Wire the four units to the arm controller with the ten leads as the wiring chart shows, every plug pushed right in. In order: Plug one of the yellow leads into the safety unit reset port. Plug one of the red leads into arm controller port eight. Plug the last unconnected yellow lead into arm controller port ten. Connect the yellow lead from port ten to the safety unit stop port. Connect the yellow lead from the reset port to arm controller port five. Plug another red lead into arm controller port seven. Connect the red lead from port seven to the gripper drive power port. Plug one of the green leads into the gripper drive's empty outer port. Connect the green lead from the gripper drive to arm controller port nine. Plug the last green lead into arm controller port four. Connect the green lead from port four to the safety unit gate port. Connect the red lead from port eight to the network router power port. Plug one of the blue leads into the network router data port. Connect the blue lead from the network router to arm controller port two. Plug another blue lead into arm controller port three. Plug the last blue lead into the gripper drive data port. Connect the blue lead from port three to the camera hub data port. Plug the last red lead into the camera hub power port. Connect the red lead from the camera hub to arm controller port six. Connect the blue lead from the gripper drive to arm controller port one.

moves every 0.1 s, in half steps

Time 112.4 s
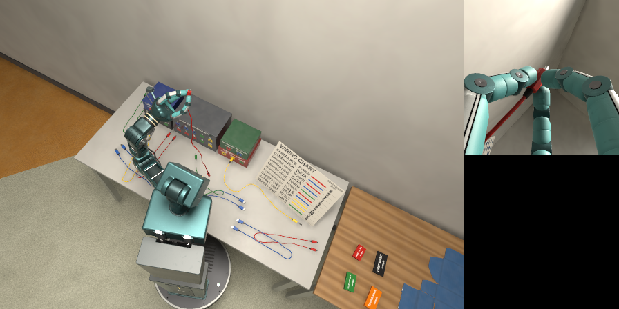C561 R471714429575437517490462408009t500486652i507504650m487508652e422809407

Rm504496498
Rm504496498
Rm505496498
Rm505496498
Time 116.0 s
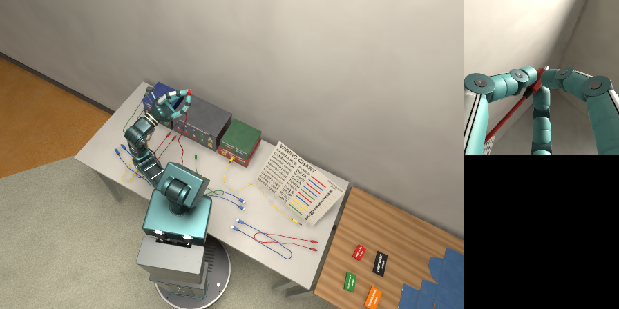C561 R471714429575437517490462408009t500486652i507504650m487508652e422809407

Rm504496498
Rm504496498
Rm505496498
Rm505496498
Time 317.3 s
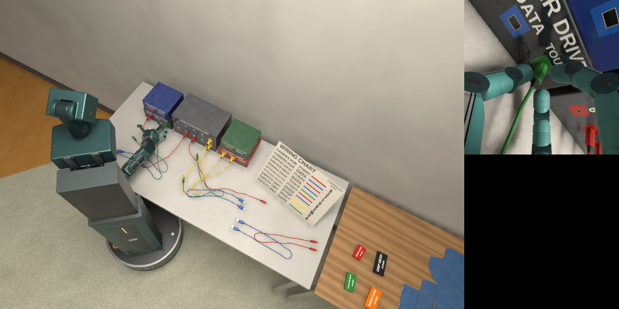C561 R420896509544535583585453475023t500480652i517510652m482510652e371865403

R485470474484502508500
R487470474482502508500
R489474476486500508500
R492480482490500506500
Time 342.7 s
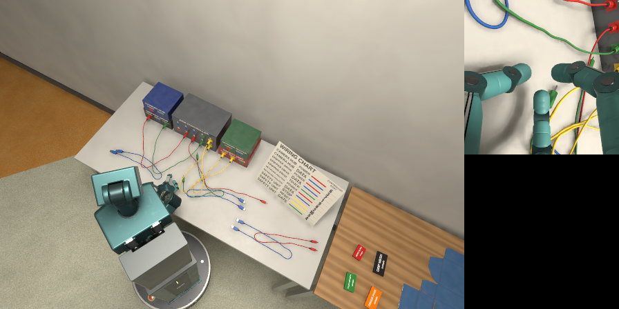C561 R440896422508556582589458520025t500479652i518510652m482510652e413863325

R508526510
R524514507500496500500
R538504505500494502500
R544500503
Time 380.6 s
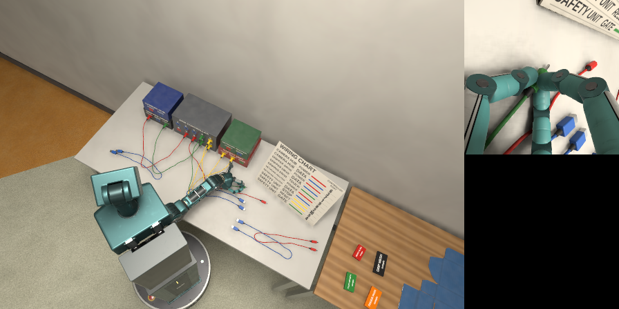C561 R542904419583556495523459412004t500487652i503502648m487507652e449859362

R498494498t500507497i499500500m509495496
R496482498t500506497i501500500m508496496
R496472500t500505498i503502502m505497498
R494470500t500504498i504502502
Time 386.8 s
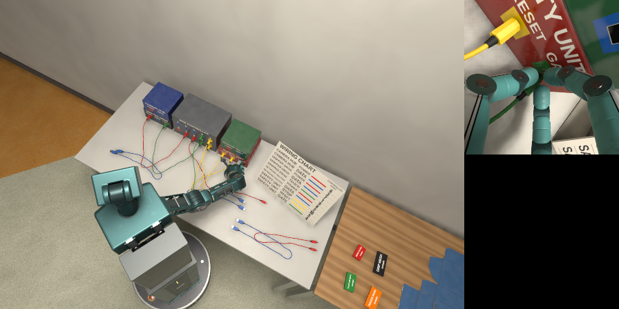C561 R538896449537557573590459486011t500486652i511506652m487507652e478839372

R494498490510500494500m495503500
R492498488514502492500i504503501
R494498488514502494500
R492500488514500494500
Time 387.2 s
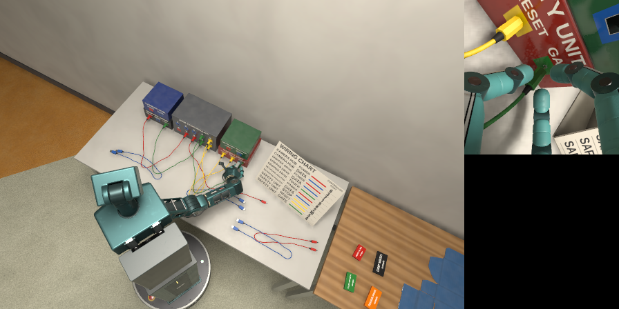C561 R537895447540549578588457481021t500481652i517510653m483510652e473845368

R492500488514500492500
R492500486514502492500
R494500486514502494500
R494500490512500494500
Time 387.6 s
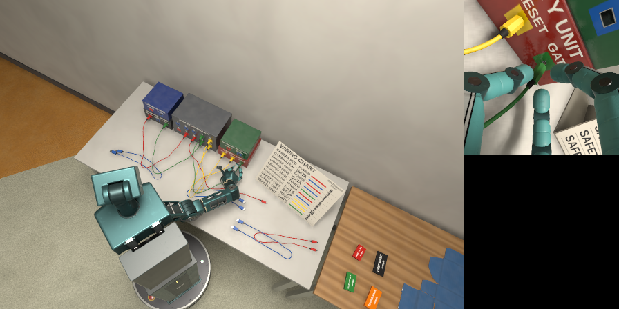C561 R535895444543538582586454476022t500481652i517510653m483510652e469850364

R494500492510500494500
hold
hold
hold
hold
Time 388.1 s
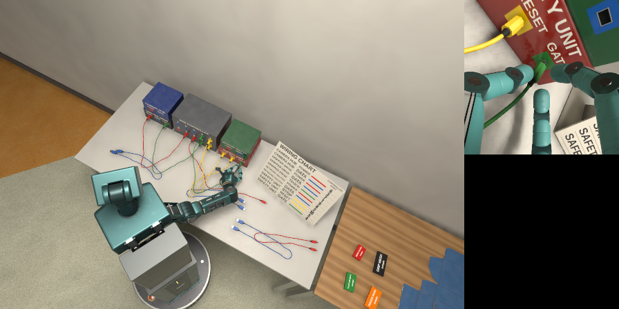C561 R535895444544535583585453474022t500481652i517510653m483510652e467851362

R502506500i499500500
R504514502t500503499i495497498m504498498
R504516502t500501500i499500500m501499500
R502516502502500500500t500502499i496498498m503498499
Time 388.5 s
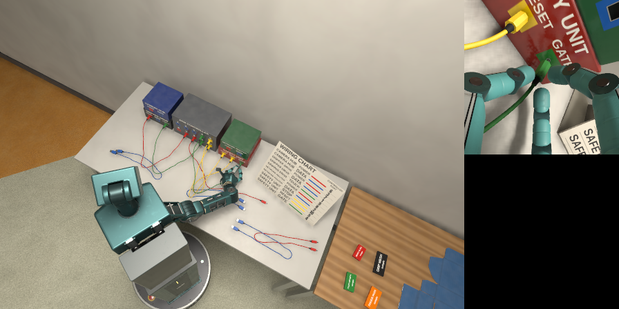C561 R536898444544534583585453474017t500483652i514508652m485509651e469850363

Rt500499501i502501501m499501501
hold
hold
R500500500t500505500i496498500m503498500
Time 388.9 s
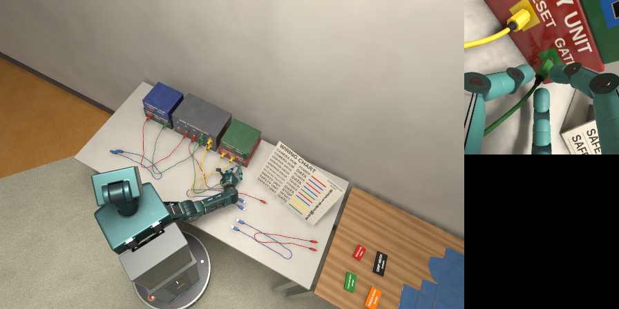C561 R536899444544534583584453474019t500482653i515509653m484509652e469849363

hold
Rt500505500i495497500m504498500
Rt500504500i496498500m504498500
Rt500501500i499500500m500500501
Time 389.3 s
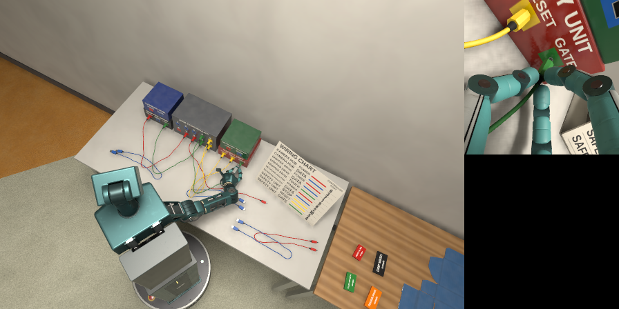C561 R536899444544534583585453474009t500488653i511506653m488507652e469849363

Rt500504498i495497497m504497498
Rt500507496i491495495m509495495
R500498500t500509496i489494494m511494494
R500496500
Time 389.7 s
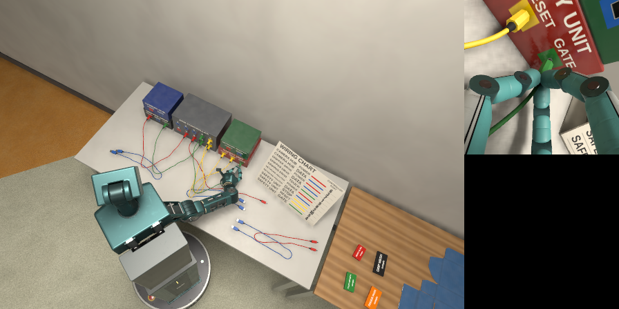C561 R536898444544534583584453474002t500490651i506504650m490506651e469849363

R500494498t500505498i495497498m506496497
R500494500
hold
R502498504i497498498
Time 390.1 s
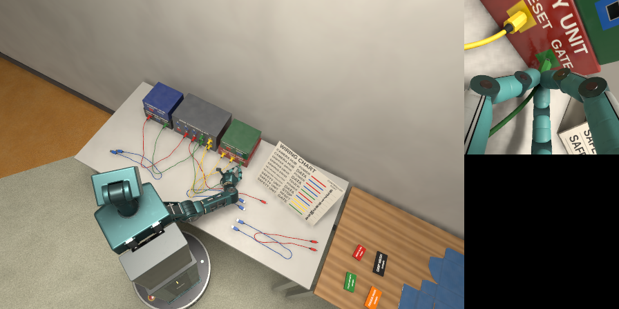C561 R536897444544534583585453474002t500490652i506503651m490506652e469850363

R506500508m505497497
R508500512
R508500516m506496497
R508498518t500506497i495497497m507496496
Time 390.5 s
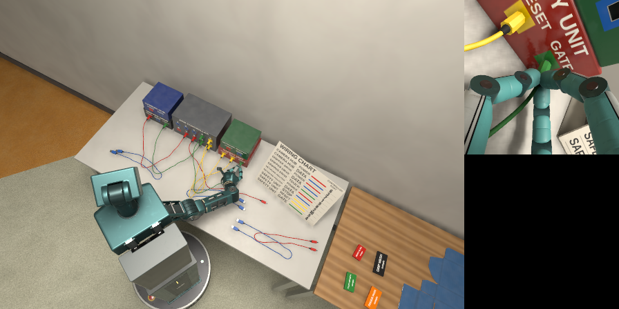C561 R537898445544534583585454474002t500490652i505503650m490506651e471848364

R510498520t500507497i494497497m509495496
R508500518i494497497m510494495
R508498516t500508496
hold
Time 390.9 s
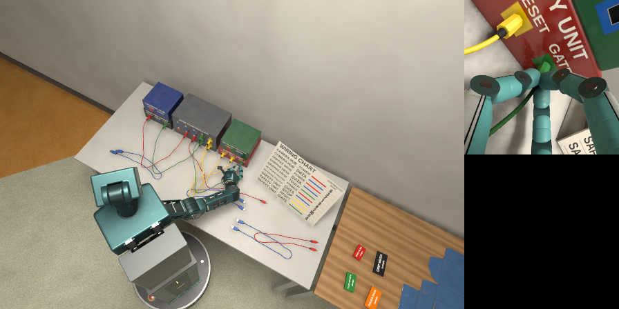C561 R537898447544534583585454474001t500490652i504502649m490506652e473846366

Rm509495495
hold
R504498508
R502500504
R502500502t500506497i497498498m508496496
Rt500501499i502501500m503498498
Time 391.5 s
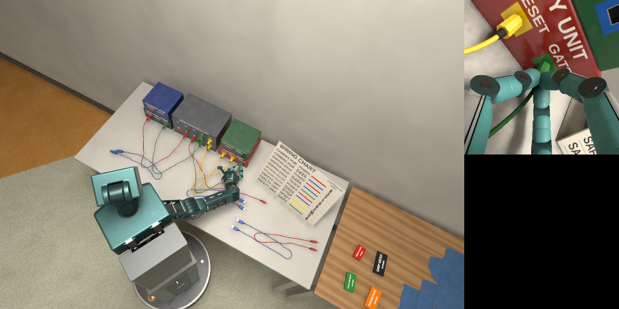C561 R537898447544534583585453474001t500490652i504503649m490506652e472847366

Rt500495500i508505502m497502500
Rt500493501i510506503m495503501
Rt500493501m495503501
hold
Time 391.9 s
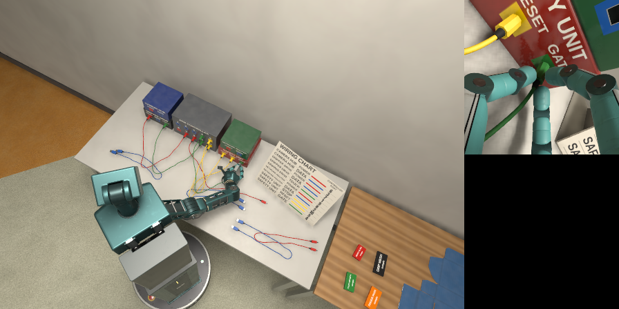C561 R538898447544534583585453474014t500484652i513507652m486508652e472846366

R498496496t500495500i505503501m495503500
R494488490t500497500m497502500
R490478482496500502500
R485470476488500506500
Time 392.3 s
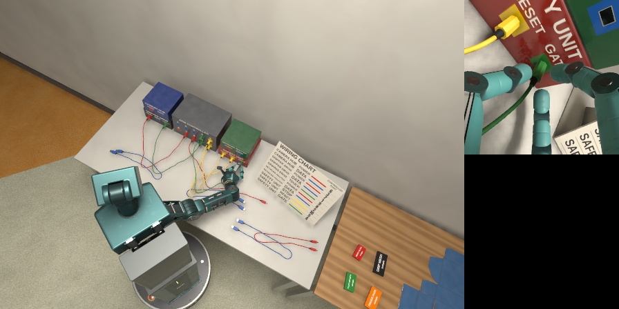C561 R537896446544534583585453474023t500479653i517510653m483510652e469849364

R485470474484500508500
R487472474484500508500
R490478478486500508500
R494484484490500506500
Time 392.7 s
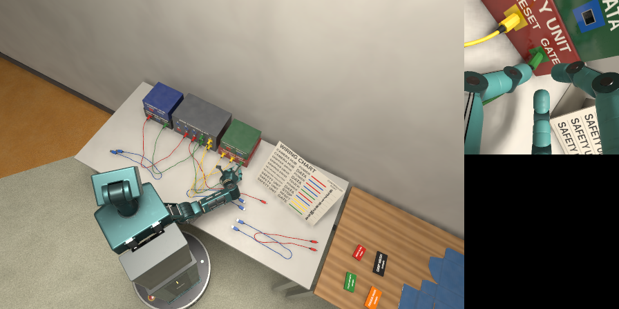C561 R534889440542547578588456480024t500479653i518510653m482510652e466852362

R496490492494500502500
hold
R498498500500500500500
hold
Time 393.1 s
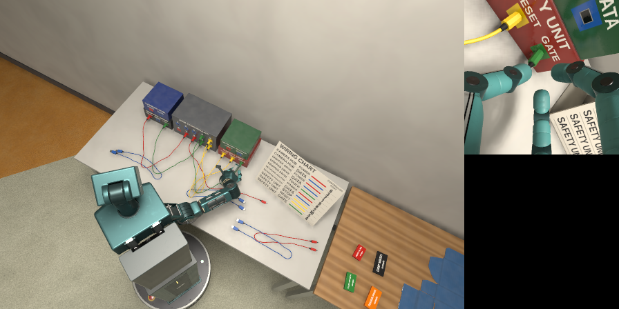C561 R533888438541550576588457481024t500479653i518510653m482510652e466852361

hold
R500494496500508500500
R500484494500516502500
R500478488500522502500
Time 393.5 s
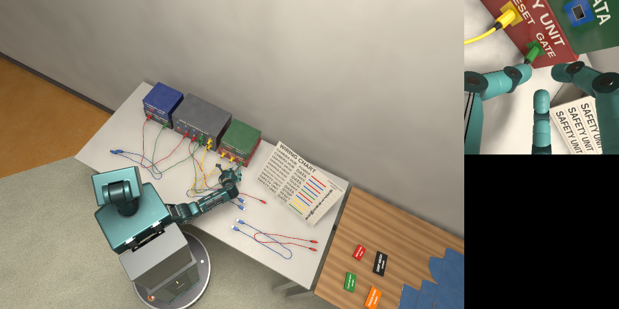C561 R533886437547550573587458474024t500479653i518510653m482510652e464853361

R504476482500528502500
R512480480500534500500
R516488478498536500500
R518496478498538502500
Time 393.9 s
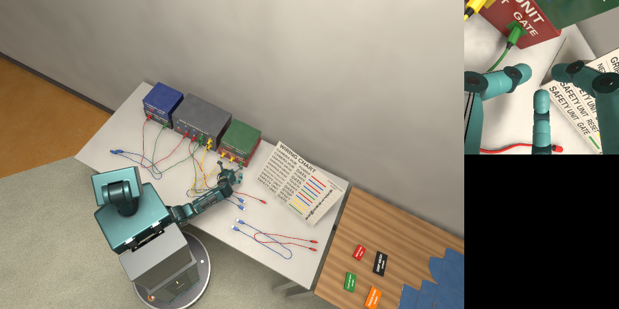C561 R536882432563551558578458453024t500479653i518510653m482510652e458857359

R519500476500538502500
R517504476500536502500
R519506476498536500500
R519508476498538500500
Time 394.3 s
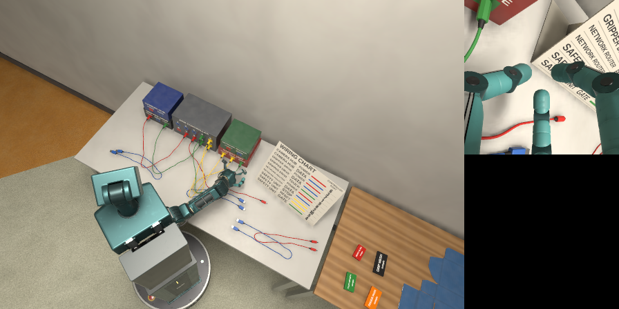C561 R541884426576553538562458434024t500479653i518510653m482510652e454859358

R519508476500538502500
R521506474500536502500
R523506473500536500500
R523506475500538500500
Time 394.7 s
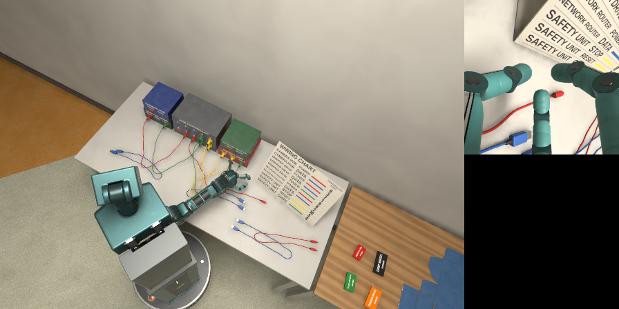C561 R546885420583554516542459419024t500479653i518510653m482510652e452859359

R521506476500536502500
R521506476498536502500
R521508474498538502500
R523508473500538502500
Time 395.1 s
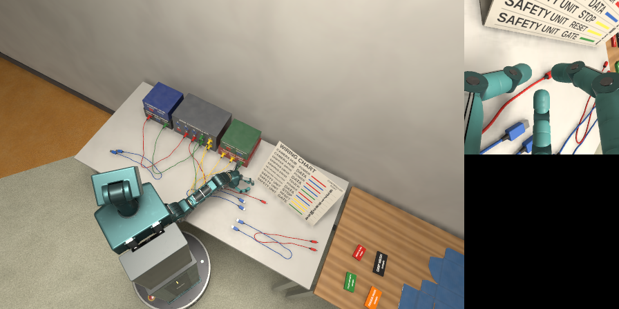C561 R551887414583555495522459412024t500479653i518510653m482510652e454857363

R523510475500536500500
R521516476498536500500
R521520476500536502500
R524522479500534502500
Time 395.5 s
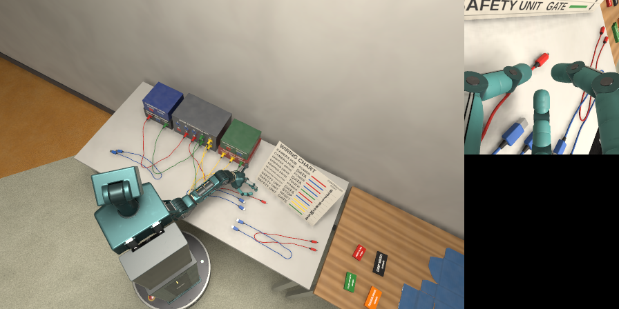C561 R556891407577556470494459409024t500479653i518510653m482510652e458854367

R522524482500530502500
R516520488500522500500
R512516492500514500500
R506508496500508500500
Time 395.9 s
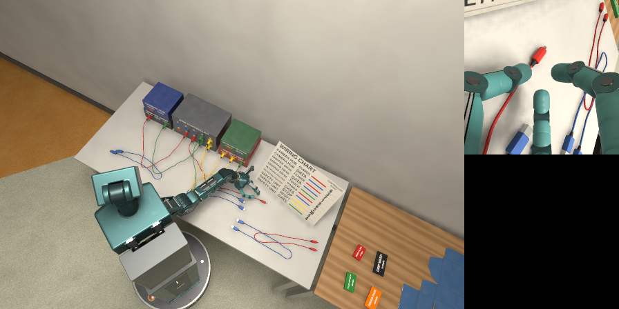C561 R560895405572556458481458411024t500479653i518510653m482510652e463850372

hold
hold
R516506490500496500500
R534514479500492500500
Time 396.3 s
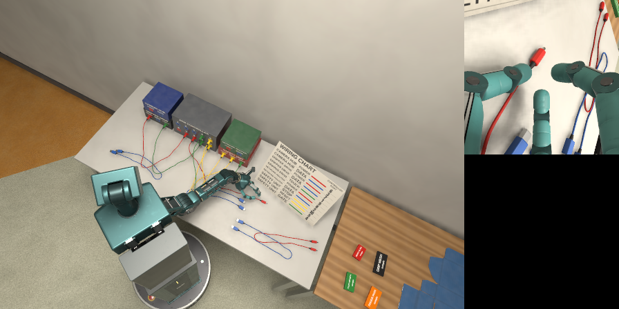C561 R562896403572556459482458411024t500479653i518510653m482510652e464849372

R543520473502492500500
R545522473502492500500
R536520479500494500500
R522520488500496500500
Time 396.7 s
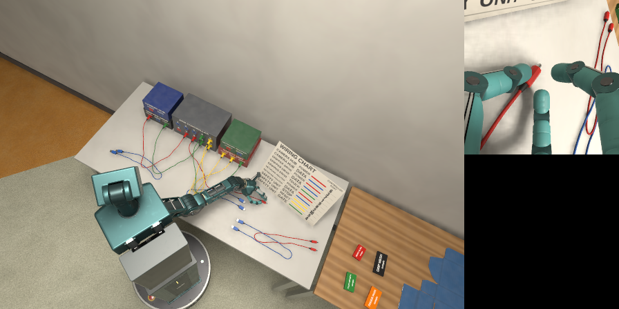C561 R570900398574556463486459410024t500479653i518510653m482510652e470847370

R510522494
R506522496
R502514498
hold
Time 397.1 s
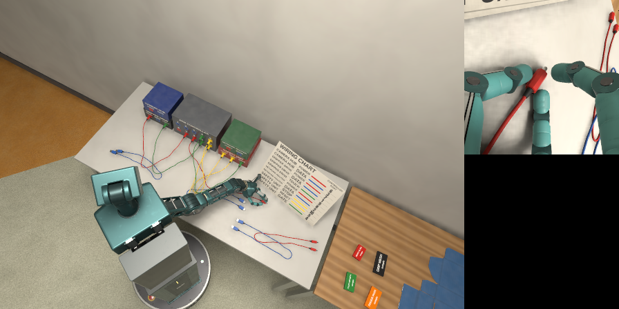C561 R572903398574556463486459410024t500480652i518510653m482510652e472845370

R500504500
hold
hold
Rt500502501i497498500m501499501
Rt500504501i495497500m504498501
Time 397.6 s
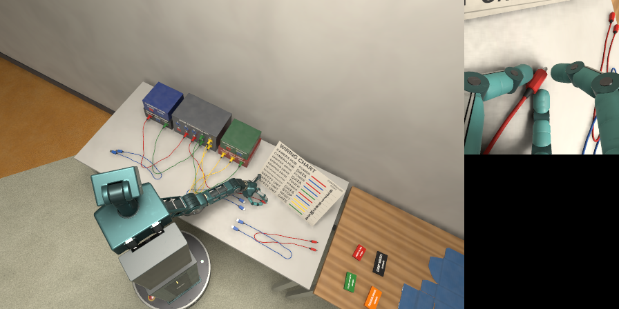C561 R572903398574556463487459410021t500481652i517510653m483510652e473844370

Rt500504500m504498500
R498504500t500504500i496498500m505497500
R498504500t500504498i495497497m505497497
R500506500t500507497i492495495m508495495
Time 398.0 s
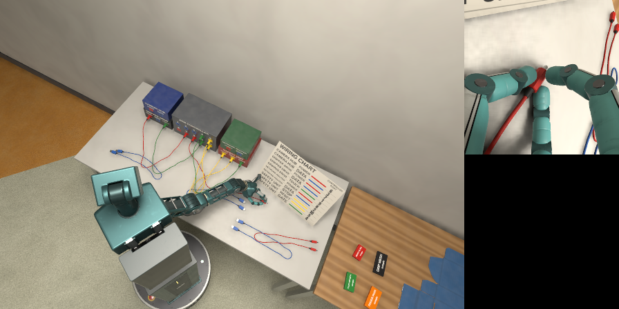C561 R572904398574556463487459410012t500485652i511506652m487508652e473844370

Rt500509495i490494493m511494493
R498506498
Ri495497498
Ri498499500m510494495
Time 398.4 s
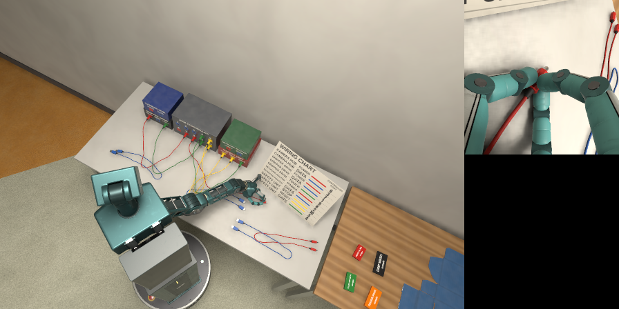C561 R572904398575556464486459410004t500486652i503502647m488507651e473844370

R498502500
R496492500
R496480502
R496472502t500505498i502501501m507496497
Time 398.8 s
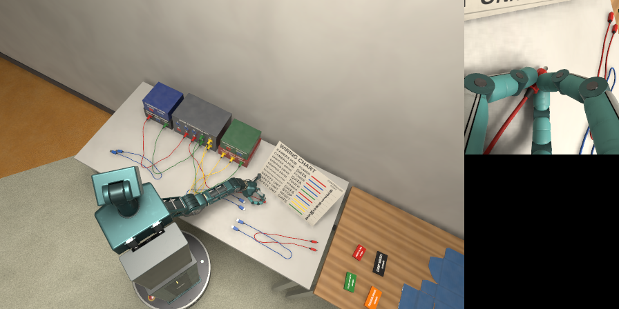C561 R571901398574556464487459410004t500486652i503502647m487507652e472845370

R494472502
R494474502
R498476502500502500500t500503499i504502502m504498498
R500486500
